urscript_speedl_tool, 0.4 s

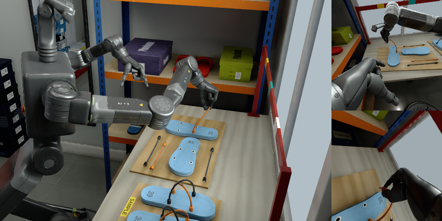R 207 641 1302, 6 99 -16, 95 0 31, 0, tips 14 36 125, 16 59 126, 7 45 62, -10 43 56, -22 42 51. L -128 578 1389, 1 87 -50, -100 0 -2, 72, tips 15 12 123, 15 -105 124, 6 -43 74, -10 -40 66, -22 -39 59. Base. Camera 766, 1 45 89, 100 -3 0

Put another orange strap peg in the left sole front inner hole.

speedl(in_tool([0.019, -0.044, -0.045, -0.16, -0.29, -0.60]), a=5) # right
rq_move(255) # right
set_thumb([0.000, 0.000, 0.000]) # right
set_index([0.000, 0.000, 0.000]) # right
set_middle([0.000, 0.000, 0.000]) # right
set_ring([0.000, 0.000, 0.000]) # right
set_little([0.000, 0.000, 0.000]) # right
speedl(in_tool([0.000, 0.000, 0.000, 0.00, 0.00, 0.00]), a=5) # left
rq_move(65) # left
set_thumb([0.000, 0.000, 0.000]) # left
set_index([0.000, 0.000, 0.000]) # left
set_middle([0.000, 0.000, 0.000]) # left
set_ring([0.000, 0.000, 0.000]) # left
set_little([0.000, 0.000, 0.000]) # left
set_base([0.000, 0.000, 0.000])
